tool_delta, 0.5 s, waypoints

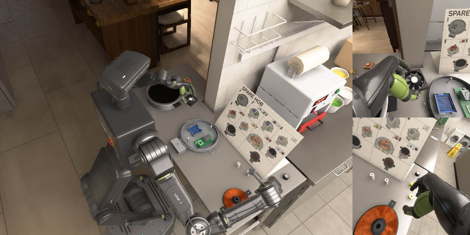R 412 1087 510, -15 97 21, 80 -1 60, 29, tips 15 16 124, 15 77 125, 6 44 74, -10 40 66, -21 39 59. L 103 1061 1046, 42 82 -39, -68 -1 -73, 37, tips 15 -10 124, 15 -79 125, 6 -45 63, -10 -43 56, -22 -42 51. Base. Camera 1205, 2 76 65, 100 -2 0

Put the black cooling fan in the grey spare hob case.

R500500500500500500500t500500500i500500500m500500500r500500500l500500500 L545560589486501519485t501486499i501513499m500500500r500501500l501501501 B500500500
